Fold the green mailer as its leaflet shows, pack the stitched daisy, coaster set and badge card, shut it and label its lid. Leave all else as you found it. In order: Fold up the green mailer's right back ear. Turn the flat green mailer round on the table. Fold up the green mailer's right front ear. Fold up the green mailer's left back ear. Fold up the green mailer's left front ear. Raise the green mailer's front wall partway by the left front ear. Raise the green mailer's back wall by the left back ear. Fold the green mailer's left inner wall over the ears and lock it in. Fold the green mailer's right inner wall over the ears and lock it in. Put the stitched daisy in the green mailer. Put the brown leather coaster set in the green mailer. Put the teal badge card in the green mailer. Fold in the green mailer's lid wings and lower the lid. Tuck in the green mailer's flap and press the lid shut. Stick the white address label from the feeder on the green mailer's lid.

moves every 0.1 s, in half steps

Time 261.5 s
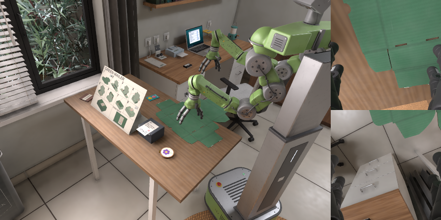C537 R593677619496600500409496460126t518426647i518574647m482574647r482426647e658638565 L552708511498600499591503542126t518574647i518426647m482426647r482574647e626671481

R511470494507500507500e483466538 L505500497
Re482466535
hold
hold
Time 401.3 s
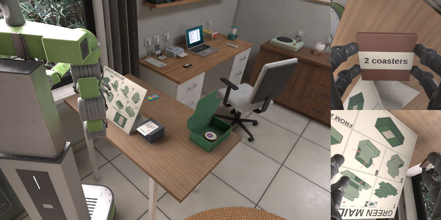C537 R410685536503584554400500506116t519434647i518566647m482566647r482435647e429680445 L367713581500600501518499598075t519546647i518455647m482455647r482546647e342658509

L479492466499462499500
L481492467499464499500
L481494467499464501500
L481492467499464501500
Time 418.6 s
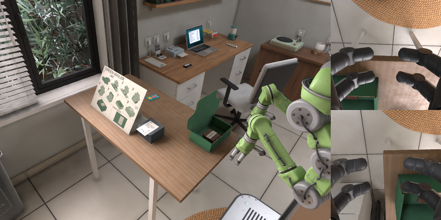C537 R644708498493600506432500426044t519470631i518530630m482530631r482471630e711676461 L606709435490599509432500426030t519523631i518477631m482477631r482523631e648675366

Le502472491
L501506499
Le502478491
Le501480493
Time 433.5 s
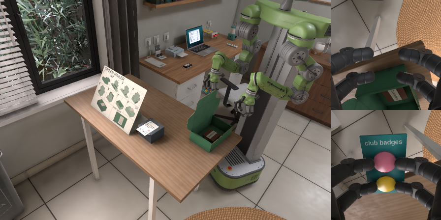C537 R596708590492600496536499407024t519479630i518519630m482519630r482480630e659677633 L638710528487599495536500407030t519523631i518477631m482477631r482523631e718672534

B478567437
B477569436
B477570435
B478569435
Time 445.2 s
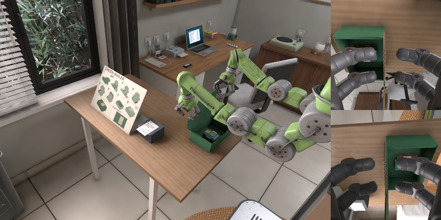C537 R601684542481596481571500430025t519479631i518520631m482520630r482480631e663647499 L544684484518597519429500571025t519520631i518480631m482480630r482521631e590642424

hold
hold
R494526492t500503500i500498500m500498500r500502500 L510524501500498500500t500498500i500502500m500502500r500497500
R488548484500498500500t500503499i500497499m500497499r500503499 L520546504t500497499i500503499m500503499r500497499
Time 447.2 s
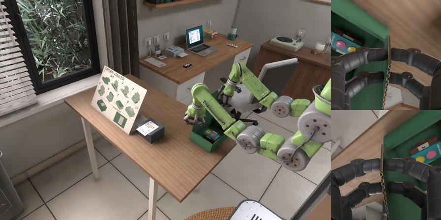C537 R599697533474596495520500402000t518490630i518505629m482508630r482493630e669665487 L554697485504597526401500517000t519510630i518495629m482492630r482507630e603661417

R501502487500538500500m500487491 L514502499500462500500
R499502486500538500500 L514502499500462500500
R499502486500538500500 L513500501500462500500
R499502486500538500500 L514502502500462500500
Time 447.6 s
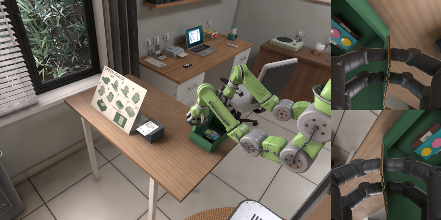C537 R600697530474596503488500401000t518490630i518505629m482508630r482493630e671668484 L556697485496597526401500486000t519510630i518495629m482492630r482507630e607664415

R498502487500538500500 L514502502500462500500
R496502486500538500500 L514502502500464500500
R496502486500536500500 L513502503500462500500
R496502486500536500500 L513502506500462500500
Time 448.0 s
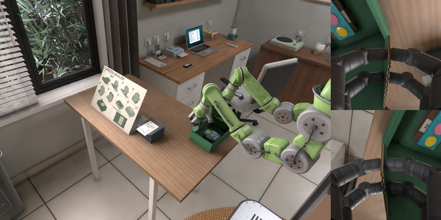C537 R599697528476596510462500408000t518490630i518505629m482507630r482492630e671670481 L558697486489597524409500459000t519510630i518495629m482492630r482507630e610667415

R495502488500538500500 L513502506500462500500
R493502486500538500500 L512502505500464500500
R496504483505536507500 L516504500504466504500
R502506480509532511500 L518506497512468508500
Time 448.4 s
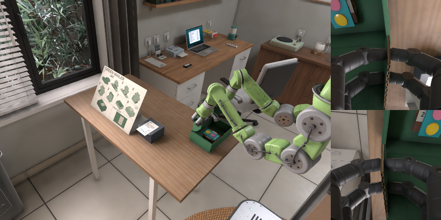C537 R598697526477595518438500421000t518490630i518505629m482507630r482492630e671672477 L561697487481596522423499436000t519509630i518495629m482493630r482508630e613668415

R506508481511524512500 L521508494515474510500
R506508484511518512500 L517508493512482511500
R506510487509514511500 L515510495510486509500
R506510487511512512500 L512510495512486511500
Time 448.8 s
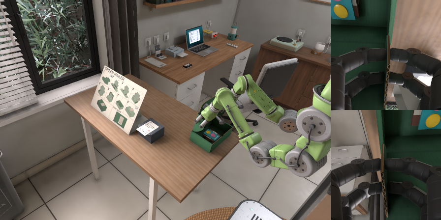C537 R600698523472592528428500430000t518490630i518505629m482507630r482492630e676677472 L564698486471592527433501426000t519509629i518495629m482493630r482508630e619674410

R510516482515512519500 L516516490516486515500
R514522478521512524500 L522520484524488521500
R518526476524508527500 L524526481527494524500
R519530479526504528500 L522528482527498527500
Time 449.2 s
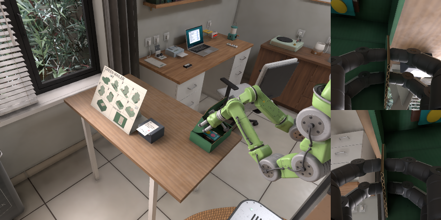C537 R602701519459580544424496436000t518490629i518505629m482507630r482492630e689683464 L567701483455580539438504422000t519509629i518494628m482493630r482508630e628681398

R519532482527498527500 L519530482527502527500
R517534483528496525500 L516532482526504528500
R518536486531494525500 L515534484525506530500
R518538489533494523500 L512536484523506531500t500493497r500486492
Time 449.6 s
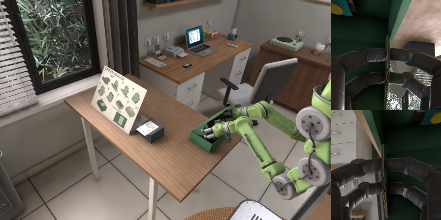C537 R606706517444561557426496433000t518490629i518505629m482507629r482492630e708687455 L570706480442561553435504424000t519509629i518495629m482493629r482508630e637685380

R515540492531492522500 L510538485522508533500
R512538492531492519500 L509536487520508531500
R510532495525494517500 L506530490517506526500
R507526495519496512500 L504524493511504518500
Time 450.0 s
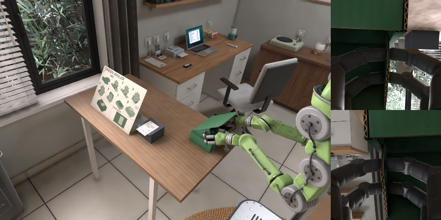C537 R607711515435541564430499429000t518491629i518505629m482507629r482492630e721687451 L571711478434541563431501428000t519509630i518494629m482493630r482508630e642686368

Rt500507496r500513492 L503516497506502508500
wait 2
Rt500508495i500486491m500486490r500516490 Lt500495496i500509494m500509494r500490494
Rt500509494i500484489m500483488r500518488 L500504500t500498499i500503498m500504498r500496498
Rt500510493i500483488r500519487 Lt500501500i500499500m500499500r500501500
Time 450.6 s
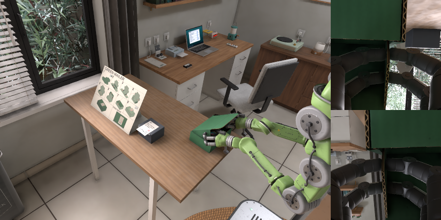C537 R608712515434538564430500428000t518491630i518505629m482507629r482492630e722687451 L572712477434538564430500428000t519509630i518494629m482493630r482508630e642686366

R500506500500500500500 Lt500501500
Lt500502500i500498500m500498500r500502500
Lt500502500i500498500m500498500r500502500
Lt500506500i500493500m500493500r500506500
Lt500507500i500491501m500492500r500508500
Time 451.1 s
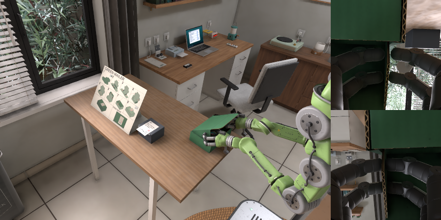C537 R608712515433538564430500428000t518491629i518506629m482507629r482492630e722687450 L572712477434539564430500428010t519515631i518489629m482488630r482513630e642686366

Lt500505500i500492501
Li500495501m500496501
Lr500502501
hold
hold
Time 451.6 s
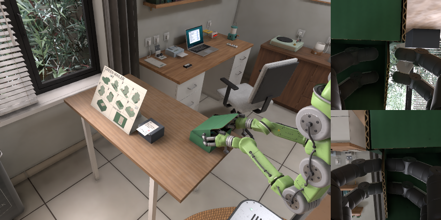C537 R608712515433538564430500428000t518491629i518506629m482507629r482492630e722687450 L572712477434539564430500428020t519518631i518483630m482483631r482518631e642686366

L505500494
L515494486
L535478467
L546464445t500502500i500497500m500497500r500502500
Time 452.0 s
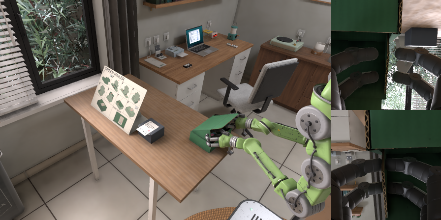C537 R608712515433538564430500428000t518491629i518506629m482507629r482492630e722687450 L577709472434539564430500428020t519518631i518482630m482482631r482518631e643684362

L517460435493496496500t500508501i500492500m500492500r500508500
L472464438485490492500t500513501i500487500m500487500r500513500
L437468442479488487500t500514505i500483507m500483507r500516507
L426470448478486486500t500514510i500482514m500482514r500517513
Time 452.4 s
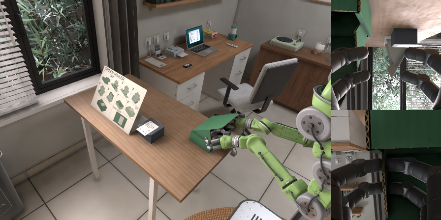C537 R608712515434538564430500428000t518491629i518506629m482507629r482492630e722687450 L570701459433550555435497424050t519533634i518467635m482467635r482533635e649680357

L430474473476486484500t500516514i500486513m500486513r500514513
L439480502475484483500t500516509i500483508m500483508r500517508
L450488533471484482500t500516505i500483504m500483504r500518504
L460492555471484482500t500517501i500483501m500483501r500517501
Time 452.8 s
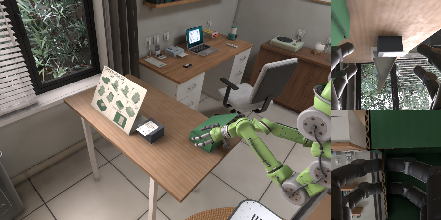C537 R608712515434538564430500428000t518491629i518506629m482507629r482492630e722687450 L558698460436567537442490419093t519554647i518445647m482445647r482555647e643683374

L464490565472482481500
L467492567472482481500i500495500
L481498573470482479500
L496506580470484479500
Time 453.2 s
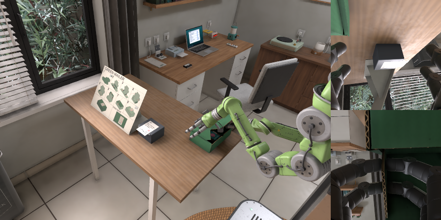C537 R608712515434538564430500428000t518491629i518506629m482507629r482492630e722687450 L553697474443581514451480415110t519563646i518437647m482437647r482563646e625679401

L515514588472484481500
L530522596473484482500
L537526600473484482500
Rt501509494i500483487 L539528598473484482500
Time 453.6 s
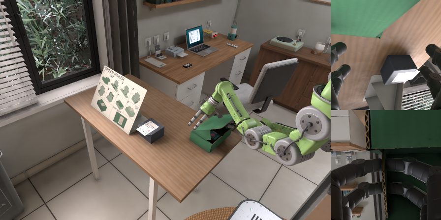C537 R608712515434538564430500428000t518491629i518506629m482507629r482492630e722687451 L559701494454588490458469414110t519563646i518437647m482437647r482563646e617667427

L534526589476486482500
L530526577479488484500
L522528551487492488500
Rt500509495i500484489m500485490r500518489 L513532525
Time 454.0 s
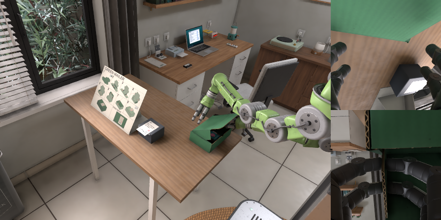C537 R608712515434538564430500428000t519491630i518506629m482507629r482492630e722687451 L565706507464590474462461416110t519563646i518437647m482437647r482563646e612650450

Rt500504498i500492496m500493496r500509496 L503536505
R501506499t500499500i500499500m500499500r500501500 L500536500
R504504496i500501500m500501500r500499500 L501530499
R511500491t500498500i500502500m500502500r500498500 L505524494
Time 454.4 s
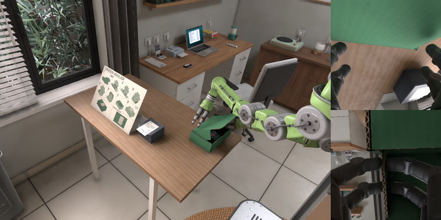C537 R608712515434538564430500428002t519489630i518507630m482508630r482491630e723687450 L565713507465590475462462416110t519563646i518437647m482437647r482563646e612651451

R528486471t500498499i500502499m500502499r500498499 L505514494
R549466447t500496499i500504499m500504499r500496499
R556460443507498495500t499491500i500512500m500510500r500490500
R549464450515494489500i500512501m500510501
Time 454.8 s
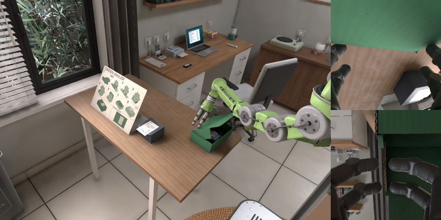C537 R618705505434538565431503428016t519482630i518514629m482514629r482484630e734683451 L566713507465590475462462416110t519563646i518437647m482437647r482563646e613653450

R539472459523490483500m500508501
R533476463526490480500i500504501m500504501 Lt499499500
R532478464527490478500
R533478465527490478500t500500501
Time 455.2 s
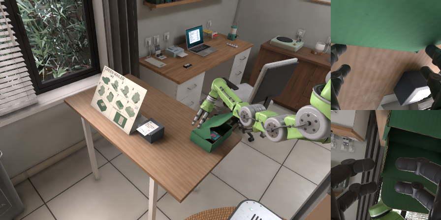C537 R626700498434536566439527425025t518479630i518520630m482520630r482480630e743679457 L566714507465590475462462416110t518563646i518437647m482437647r482563646e613653450

R526478470528488477500
R518480476527488478500
R506482484527490478500 Lt501500501
R492482491527490478500
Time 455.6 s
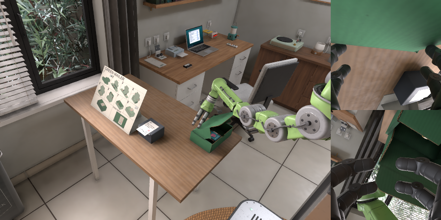C537 R629695494434533568452550428025t518480631i518520630m482520631r482480630e746676465 L566713507465590475462462416110t518563647i518437647m482437647r482563646e613653450

R483484495528490477500
R480484498527490478500
R479484500527488478500
R477484501525488477500
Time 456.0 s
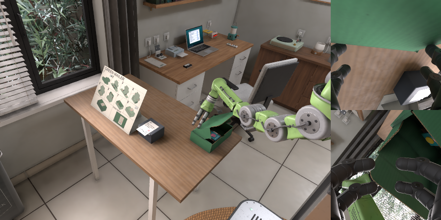C537 R624691494434530569467571437025t518480631i518520630m482520631r482480630e742678464 L566713507465590475461462416110t518563647i518437647m482437647r482563646e613653450

R479484500525490477500 Lt501500500
R479484500527490478500
R479484500527488478500
R479484500527488478500 Lt500499499
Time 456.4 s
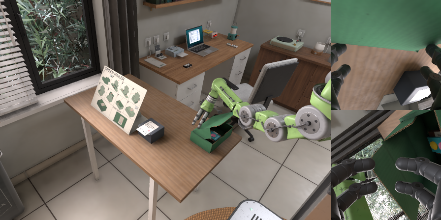C537 R620687494433527569484586451025t518480631i518520630m482520631r482480630e738680463 L566713507465590475461462416110t519563647i518437647m482437647r482563646e613653450

R479484500527490478500
R480484501527490478500
R480484501525488477500
R479484500525488477500
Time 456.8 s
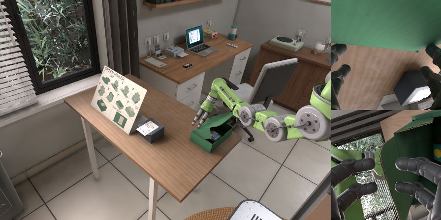C537 R615683494431525568503595468025t518480631i518520630m482520631r482480630e734681461 L566714507465590475461462416110t519563646i518437647m482437647r482563646e613653450

R479484500527488478500
R480484501526490480500 Lt500499501
R486488501518492486500
R493496499508496494500
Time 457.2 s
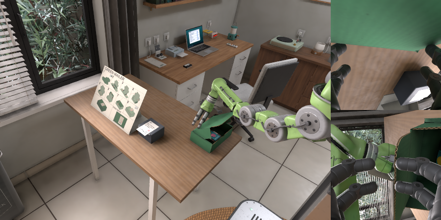C537 R611680495430523568516597484025t518480631i518520630m482520631r482480630e731681460 L566713507465590475462462416110t519563647i518437647m482437647r482563646e613653450

hold
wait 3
R503502497
hold
R501502496 Lt499500500
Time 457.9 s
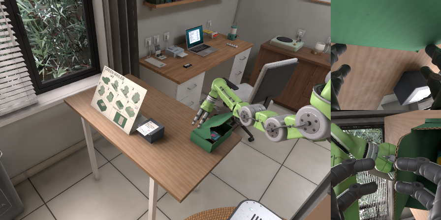C537 R611680495430522568516597484025t518480631i518520630m482520631r482480630e731681460 L566713507465590475462462416110t519563647i518437647m482437647r482563646e613653450

Lt499500500
Lt500501500
L500502500t501500500
hold
R500506500t500504499i500497500m500497500r500503500
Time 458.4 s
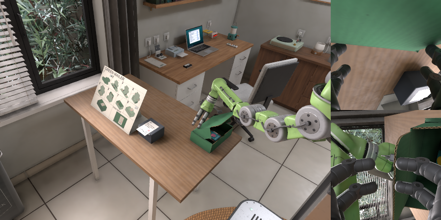C537 R611680494430522568516597484025t518480631i518520630m482520631r482480630e731681460 L566714507465590475462462416110t518563647i518437647m482437647r482563646e613653450

R497514503500502500500t500506499i500495500m500495500r500504500 L505502497500502500500
R492524506t500505500m500495500r500504500 L508504497
R487528512500502500500t500503500i500495500m500495500r500504500 L507504498500502500500
R485526514t500502500i500495500m500495500r500504500
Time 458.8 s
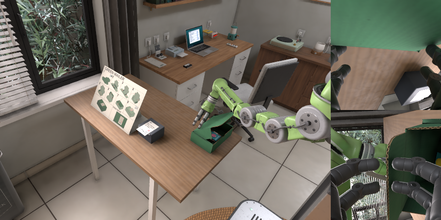C537 R609684496431522568516597484014t518485631i518515630m482515631r482484630e729682459 L567714506464590476460462417110t518563647i518437647m482437647r482563646e613654449

R492516509t500503500i500495500m500495500r500504500 L500502500500502500500
R497506503t500503500i500495500m500495500r500504500
Rt500503500i500495500m500495500r500504500 L501502499500502500500
Rt500501500i500495500m500499500r500505500
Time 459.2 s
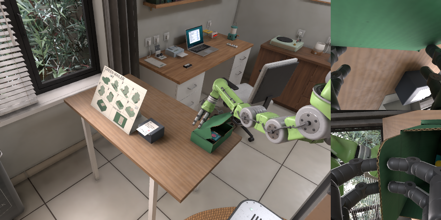C537 R608686498431523569516597484005t518488631i518509630m482510631r482488631e728683458 L567713506464590476459461417110t519563647i518437647m482437647r482563646e614654448

Rt500499500i500495500r500499500 L501504499499502499500
R500504497501500501500t500503498i500495497m500494497r500505497 L501504499499502499500
R504514496509500508500t500509494i500488492m500487492r500513492 L500504500499504499500
R507526493515500513500t500514491i500483487m500482488r500520487 L500502500
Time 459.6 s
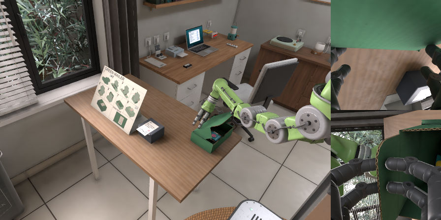C537 R608687497430520569514598486003t518488631i518507630m482508630r482489630e729683459 L567714506464590476457461418110t519563647i518437647m482437647r482563646e614654448

R508532491518502519500i500483487m500482487r500520486 L501502499500502500500
R507534493520500520500i500483488m500483488r500519488 L501502499500502500500
R504534496521500521500r500517489
R501536499521500521500t500510494m500483489r500517490 Li500501500
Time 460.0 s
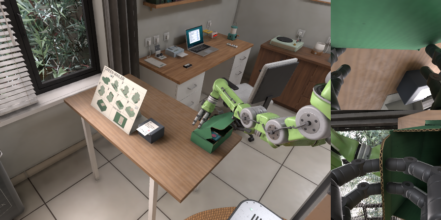C537 R610692496429501571501600499000t518491628i518507629m482507629r482492628e730684460 L567713506464590476457461419111t519563647i518436647m482437647r482563646e614655448

R497534500518500519500t500509495i500483488r500516491
R496534502515500513500
R493536505509500508500
R491538508
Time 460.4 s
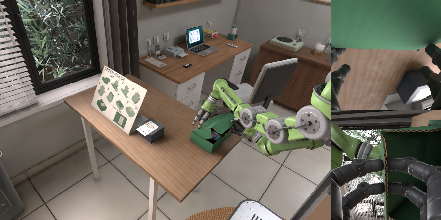C537 R610697496429486570490599509000t518492628i518506629m482506629r482491628e727686460 L567713506464590476457461419111t519563647i518436647m482437647r482563646e614655448

R491540510
R488538513t500509496i500483486m500483487 Li500502500
R485534516
R484528518t500508497i500481484m500481484
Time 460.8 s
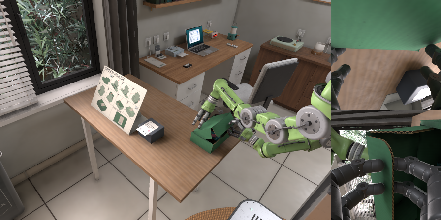C537 R608703498430485569489599510002t518491627i518509632m482508632r482491627e724688458 L567713506464590476457461418111t519563647i518436646m482437647r482563646e614655448

R488520513i500479483m500479483r500516493
hold
Rt500507499i500478481m500479482r500515495 Li500503500
hold
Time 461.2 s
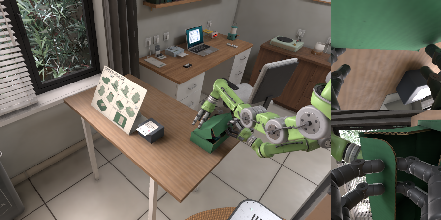C537 R607705499430485569489599510002t518491626i518509632m482509632r482491626e722688458 L567713506464590476457461418110t519563647i518436646m482437647r482563646e614655448

R497510503497502495500t500505500i500484487m500484488r500511497 L503504500i500503501
R500514503489500488500t500501500i500495497m500495497r500504500 L501504499500500497500
R500518503482498481500t500499500i500501500m500501500r500501500 L503506497503498497500
R501522501477500477500r500500501 L504506496503496497500
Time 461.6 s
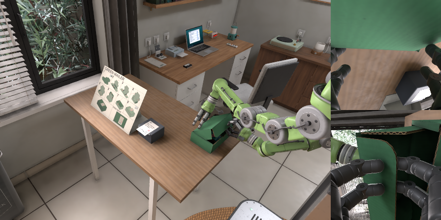C537 R607706499428494570495600504005t518491625i518511633m482511633r482490626e724687458 L567714506465590476459462417110t519563647i518437646m482437647r482563646e613655448

R503526500476500476500t500498501i500501499m500501499r500499501 L502506494505496497500
R504530498476500473500t500497502i500501499m500501499r500498502 L501506496505496497500
R505532497476500473500t500491505i500508498m500507498r500492504 L501506496505496497500
R505532497473500473500t500484506i500515496m500515496r500485506 L503508497505496497500
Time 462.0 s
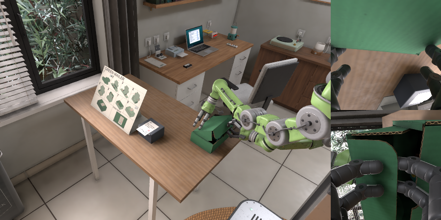C537 R607710498429517568512598488007t518489623i518511633m482511633r482489623e727685458 L567714505466592478462465414110t518563647i518437647m482437647r482563646e613656446

R505534497473500473500t500481509i500517496m500517496r500481509 L503508497507496495500
R503526497483500483500t500482509i500513496m500513496r500481509 L501510496505496494500
R502522494492500491500t500488505i500507498m500509498r500485505 L502512494507496493500
R502524494t500490501i500498500m500500501r500497502 L504514493509494492500
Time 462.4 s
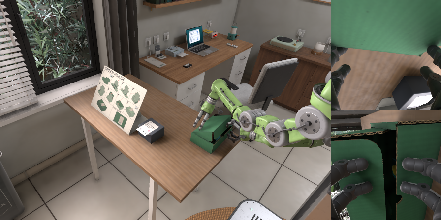C537 R609716497433535565525594476044t518469632i518529629m482528629r482471631e727685458 L567714505469593480464469412111t518566646i518439647m482437647r482563646e613657445

R502524494t500503499i500497502r500504500 L504516490511492494500
R502524494t500510499i500497502 L504516490512494492500t502495501
R501522496t500510499i500496501m500496501r500504500 L502516491511494491500i500500499
R503514497t500503499 L502516494511494491500t502494501i500499499
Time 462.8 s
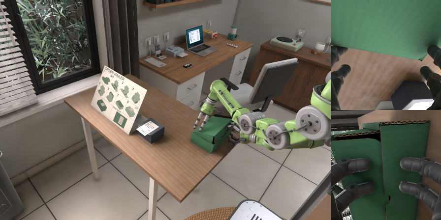C537 R610720496433535565526594475034t518475631i518525631m482526630r482477630e728685458 L567715504474595484467475409111t518566646i518439647m482437647r482563646e612659443

R503506497i500497499m500497499r500503499 L501518496512492492500t502494502
R507500493t500505497i500489495m500489495r500511495 L501520496514490491500i500499500
R511496488t500511495i500482491m500483491r500517491 L498520496515488489500t502492502i500499500
R519492479t500510496i500486493m500485494r500513494 L497516497516492488500
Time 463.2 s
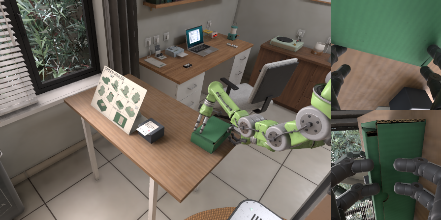C537 R612720494433536565526593475017t518481628i518514626m482515626r482487626e729684459 L567717504480597489471484406112t519565646i518438646m482437647r482563646e611661440

R527490473t500496503i500509505m500508505r500490505 L498516496516496488500t502492501
R531488468i500514507m500513507 L500516497515498489500
R528490471 L501520496512498489500t501491502
R517496483 L501522496
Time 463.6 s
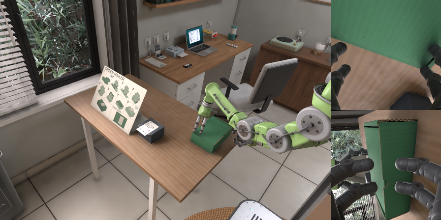C537 R618717488433536565526593475028t518478630i518521630m482521630r482479630e733682464 L567717504487599496472493404113t519566645i518437646m482437647r482563646e609663438

Lt501489503
Lt500488503e503498481
Lt500487503e504498480
hold
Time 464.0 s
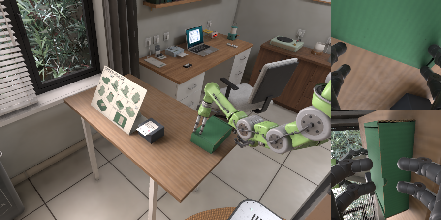C537 R619717488433536565526593475030t518477631i518522630m482522630r482477630e734682464 L567717504488599496472492404113t519566646i518437646m482437647r482563646e608661438

Lt501486503
Lt501486503
Lt501485503
R497504500
R496504502 L503522497510500498500t500484503
